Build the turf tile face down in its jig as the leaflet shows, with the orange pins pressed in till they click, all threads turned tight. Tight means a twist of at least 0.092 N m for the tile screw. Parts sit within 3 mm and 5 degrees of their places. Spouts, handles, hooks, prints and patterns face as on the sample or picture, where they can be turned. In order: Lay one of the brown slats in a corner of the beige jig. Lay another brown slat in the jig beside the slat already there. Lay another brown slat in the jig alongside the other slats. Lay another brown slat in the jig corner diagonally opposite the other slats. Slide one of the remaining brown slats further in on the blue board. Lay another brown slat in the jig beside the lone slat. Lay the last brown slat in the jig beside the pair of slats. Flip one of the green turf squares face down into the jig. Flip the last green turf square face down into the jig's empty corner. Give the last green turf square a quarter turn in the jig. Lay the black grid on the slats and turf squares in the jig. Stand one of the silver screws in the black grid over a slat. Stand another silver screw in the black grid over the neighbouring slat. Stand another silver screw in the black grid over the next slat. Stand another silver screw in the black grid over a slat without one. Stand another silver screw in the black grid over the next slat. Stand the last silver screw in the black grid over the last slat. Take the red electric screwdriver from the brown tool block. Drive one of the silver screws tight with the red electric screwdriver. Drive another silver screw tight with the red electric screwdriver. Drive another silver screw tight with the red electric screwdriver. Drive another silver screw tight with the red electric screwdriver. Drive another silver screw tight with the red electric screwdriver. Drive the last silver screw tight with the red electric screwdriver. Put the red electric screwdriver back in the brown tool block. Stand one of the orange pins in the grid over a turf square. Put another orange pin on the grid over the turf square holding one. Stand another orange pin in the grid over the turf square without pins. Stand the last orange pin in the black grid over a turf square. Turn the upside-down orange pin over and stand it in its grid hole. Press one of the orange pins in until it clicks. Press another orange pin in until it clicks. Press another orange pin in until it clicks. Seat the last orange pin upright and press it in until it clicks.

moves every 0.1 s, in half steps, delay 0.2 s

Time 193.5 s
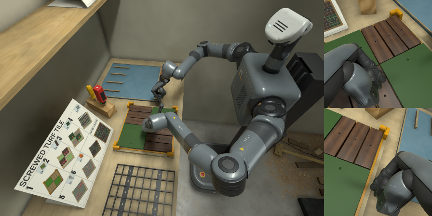C551 R499696426526591468409534523000t523544581i524547624m506544575r487540567e572650503 L492695378539585535591467476000t523456580i524452624m506456575r487460567e549619286

L500496500
hold
hold
B498500498
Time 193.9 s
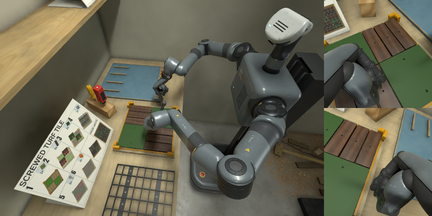C551 R501691426527591468409535523000t523544581i523547624m506544575r487540567e572649504 L494691378540585535591467476000t523456580i524452624m506456575r487460567e551617285

B488500491
B473500480
B459501469
B452502464
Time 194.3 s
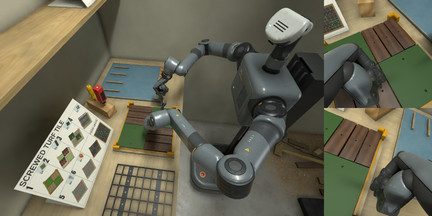C551 R502692427527591468409535523000t523544581i523547624m506544575r487540567e575649504 L495691379541585534591466476000t523456580i524452624m506456575r487460567e552617285

R512494503 L512492503 B453502466
B463501475
B479500488
R486506496 L486510496
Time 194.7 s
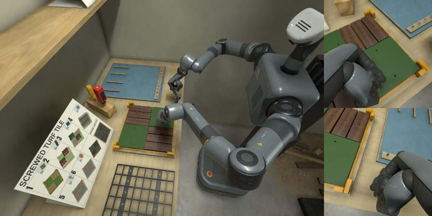C551 R527691437523591466412534532000t523544581i523547624m506544575r487540567e606649506 L515690390543585530588467466000t523456580i524452624m506456575r487460567e561617291

R488506497 L488508497
hold
hold
hold
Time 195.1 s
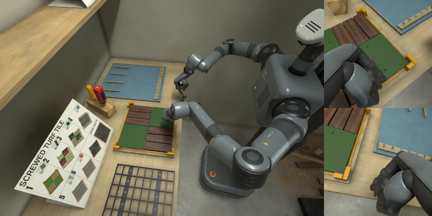C551 R532692438522591465413535534000t523544581i523547624m506544575r487540567e613649506 L519691391544585529587467465000t523456580i524452624m506456575r487460567e564617291

R503498499
hold
hold
R500502493499506502500 L492502509499506502500
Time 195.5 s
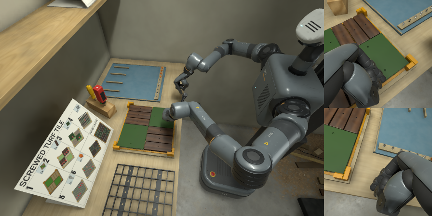C551 R533691438522591465413535534000t523544581i523547624m506544575r487540567e613649506 L520691391544585529588467465000t523456580i524452624m506456575r487460567e564617291

R502504485499514506500 L489502519499514506500
R500508477498524511500 L479504529498524511500
R497510468497530512500 L471508539497530512500
R496512463496532511500 L468510544496532511500
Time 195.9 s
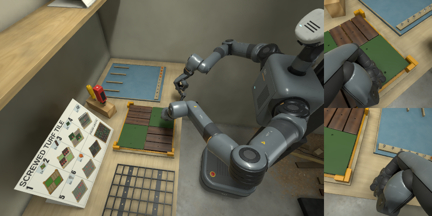C551 R532692437519591464414533538000t523544581i523547624m506544575r487540567e613650506 L518691393544586527586468460000t523456580i524452624m506456575r487460567e562618293

R498512464496534511500 L469510542496534511500
R498512464496534514500 L469508542496534514500
R500512463496534514500 L469508542498532515500
R499510462497534512500 L469508542496532514500
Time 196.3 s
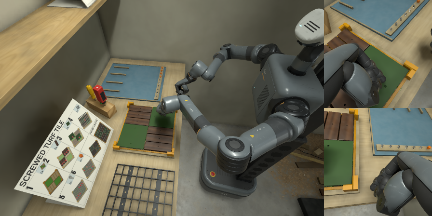C551 R531694429502591459423527557000t523544581i523547624m506544575r487540567e611656502 L511694401541590514577474441000t523456580i524452624m506456575r487460567e555621303

R498512464497534512500 L467510541496534514500
R496512463496534514500 L467510541496534514500
R498512464496532514500e478528457 L470510540497532512500e483510562
R499512462497532512500e476524454 L470508540496532514500
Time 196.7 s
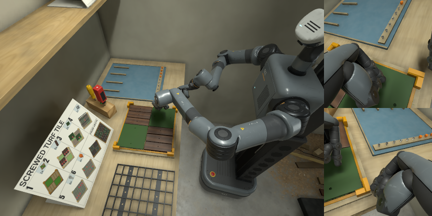C551 R530696421482590459437521575000t523544581i523547624m506544575r487540567e607664494 L504696410534594502562480424000t523456580i524452624m506456575r487460567e550625316

R499512462497534512500e476526449 L470508540496534514500
R497512461496534514500 L469508542496534514500
R496512463497532512500 L470510540497532512500
R497510468497526510500 L477506533498526511500
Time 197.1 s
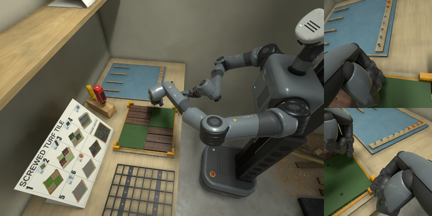C551 R529698414466587463453518587000t523544581i523547624m506544575r487540567e603670484 L498697418525597494545482413000t523456580i524452624m506456575r487460567e547628330

R499506478498518508500 L485506522498518508500
R502502489 L494502510499508506500
L498500503
R500500500500500500500
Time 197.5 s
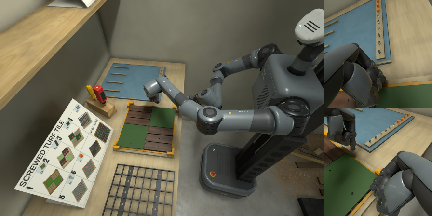C551 R528701407450582471473517595000t523544581i523547624m506544575r487540567e600675474 L491699426515598487526483405000t523456580i524452624m506456575r487460567e547631343

R500500500 L500500500500500500500
R500500500 L500502500
R500506500 L501510498
R499514502 L501520498
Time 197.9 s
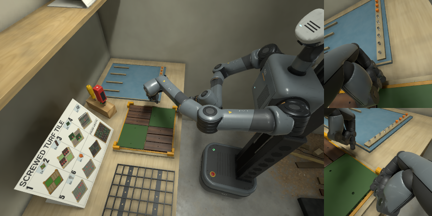C551 R528701406450582472473517595000t523544581i523547624m506544575r487540567e599675473 L491699426513598487525484405000t523456580i524452624m506456575r487460567e547631343

R497520501 L501528498
R497522501 L501530498
R498520499 L501524498
R498516499 L500518496
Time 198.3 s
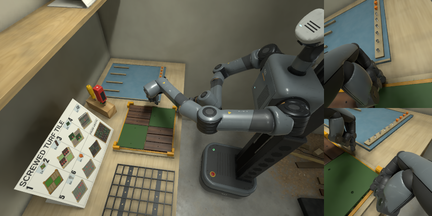C551 R527703406450582471473517595000t523544581i523547624m506544575r487540567e600675473 L491703426513598487525484405000t523456580i524452624m506456575r487460567e547633344

L500510496
Re496496502 L499502495
L500498493
L500498493
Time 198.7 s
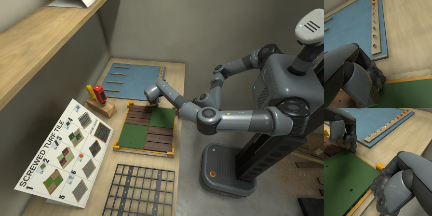C551 R527707406450582471473517595000t523544581i523547624m506544575r487540567e601676473 L491708425514598487525484405000t523456580i524452624m506456575r487460567e548636344

L499500495
L499500495
hold
L499500495
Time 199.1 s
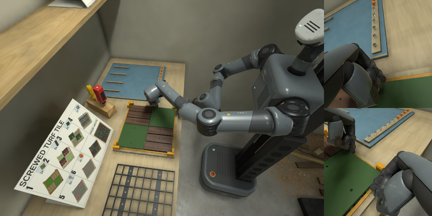C551 R527706406450582471473517595000t523544581i523547624m506544575r487540567e600676473 L491707424513598487525484405000t523456580i524452624m506456575r487460567e548636343

Li500502499
Li500503499
hold
L498498496
L499494495i500505498
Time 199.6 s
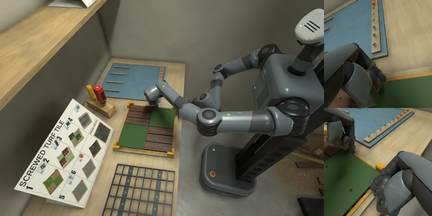C551 R527706407450582471473517595000t523544581i523547624m506544575r487540567e600676473 L491707424513598487525484405000t523456580i524451625m506456575r487460567e548636342

L499488495
L499484497
R501500498 L499484497
L500486496
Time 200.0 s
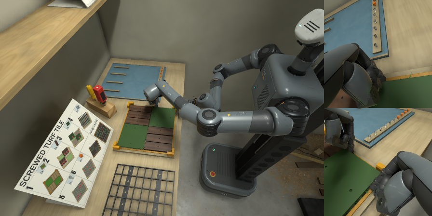C551 R527706406450582471473517595000t523544581i523547624m506544575r487540567e600676473 L491706423513598487525484405000t523456580i524452624m506456575r487460567e547635342

R500500500 L501488498
L501492498
hold
Li500502499
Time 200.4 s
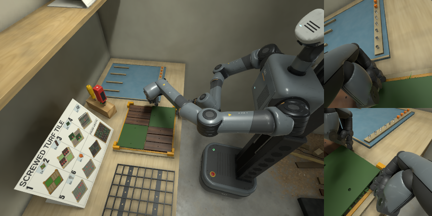C551 R527707406450582471473517595000t523544581i523547624m506544575r487540567e600676473 L491703423513598487525484405000t523456580i523453624m506456575r487460567e547634341

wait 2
R498500499 Li500503499
R494500499
R491500499 Li500502499
R493500500 Li500503499
R493498500
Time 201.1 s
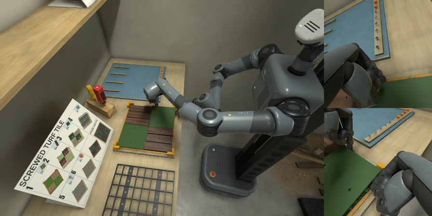C551 R526707406450582471473517595000t523544581i523547624m506544575r487540567e600676473 L491703423513598487525484405000t523456580i523453624m506456575r487460567e547633341

R493498500
L498500499
Li500503498
hold
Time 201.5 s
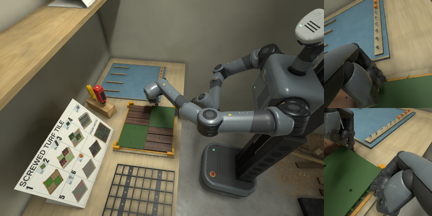C551 R525707407450582471473517595000t523544581i523545623m506544575r487540567e600675473 L491702423513598487525484405000t523456580i523453624m506456575r487460567e547633341

hold
R495500497 L500498504i500499500
Ri500502501 L496498511i500498501
L476498514i500503500
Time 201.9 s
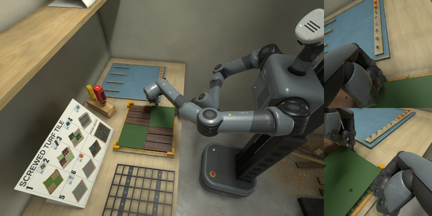C551 R525707407450582471473517595000t523544581i523545623m506544575r487540567e600675473 L491703423513598487525484405000t523455580i523453623m506456575r487460567e547633341

R496500502i500503501 L458500513i500501500
R496500502i500504501 L457500507i500501500
L454490508502500504500i500502499
L463496500501500503500i500499500e528510592
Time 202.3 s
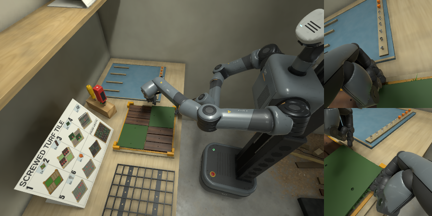C551 R525707406450582471473517595000t523544581i523546623m506544575r487540567e600675473 L486702425513598487525484405000t523455580i523454623m506456575r487460567e548634349

Ri500505502 L482510478499500497500i500501500
L496520459i500498501
L491508448
L496506447i500501500
